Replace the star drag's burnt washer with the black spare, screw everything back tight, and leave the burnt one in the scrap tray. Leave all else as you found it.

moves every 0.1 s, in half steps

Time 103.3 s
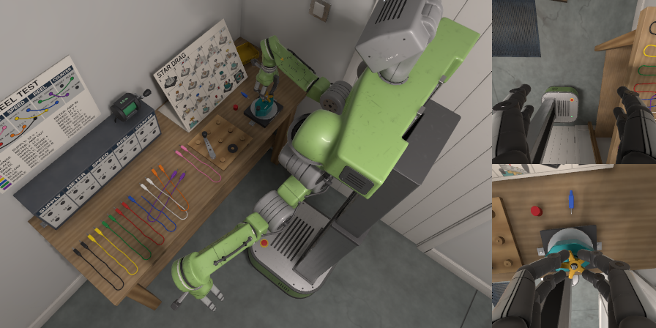C562 R536794495500600500574500567014t519485646i518515645m482521647r482478647e594739444 L479776290500600501422500562126t518574647i518426647m482426647r482574647e534738338

R513500506500616500500m500500499r500499500
R512500504500614500500m500499500r500502500
R513500501500614500500i500502500
R514500497500614500500
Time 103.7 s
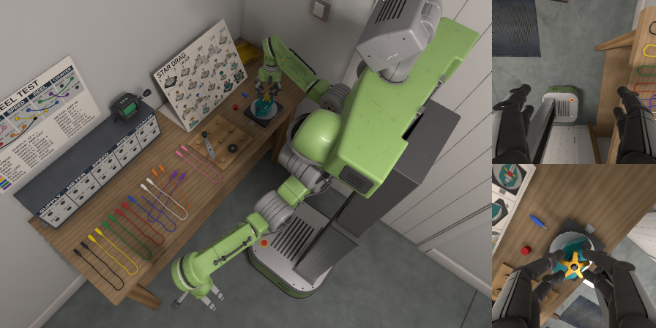C562 R539794496500600500599500490025t519479646i518520646m482522647r482478646e595742444 L479776290500600501422500562126t518574647i518426647m482426647r482574647e534738338

R513498495501614502500
R512498493501616502500
R512500491498616501500
R509500490498614501500
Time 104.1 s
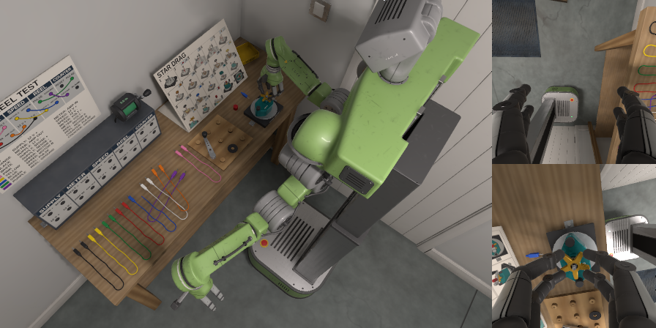C562 R541794495499600501567501425026t519479646i518521646m482522647r482478646e597747443 L479776290500600501422500562126t518574647i518426647m482426647r482574647e534738338

R505500490500614500500
R504500488500614500500
R502498489498614501500
R498498490498614501500
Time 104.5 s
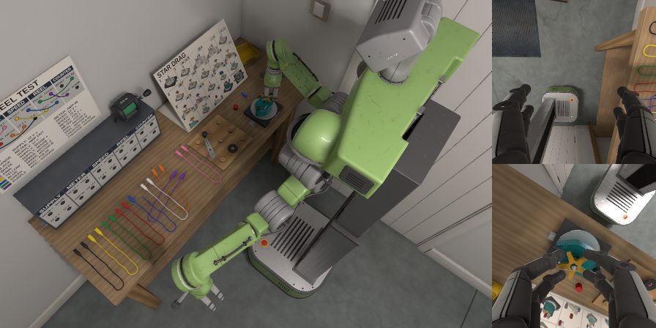C562 R541794492499600501479501402026t519479646i518521646m482522647r482478646e597751442 L479776290500600501422500562126t518574647i518426647m482426647r482574647e534738338

R497500491498616501500
R495500491498616501500
R495506493500590500500
R499516496500544500500
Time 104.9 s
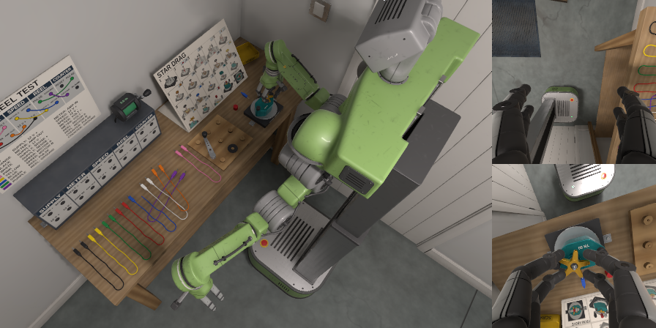C562 R540795491500600501416500445026t519479646i518521646m482522647r482478646e596754442 L479776290500600501422500562126t518574647i518426647m482426647r482574647e534738338

R502520499t500505500i500496500m500495500r500505500
R504518499
R504510500500498500500i500496500m500495500
R503504501500494500500t500505500i500496500m500499500r500499500
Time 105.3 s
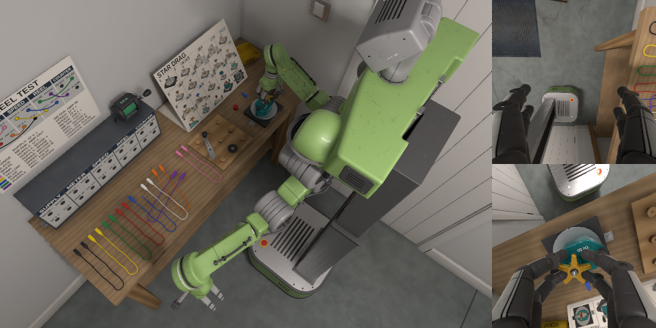C562 R540798490500600500414500449018t519484646i518518646m482519647r482481647e596756442 L479776290500600501422500562126t518574647i518426647m482426647r482574647e534738338

R505502502500470500500i500496500r500499500
R508500505500432500500t500505500i500496500m500500499
R509500507500404500500t500504500i500496500
R507500508500396500500i500496500
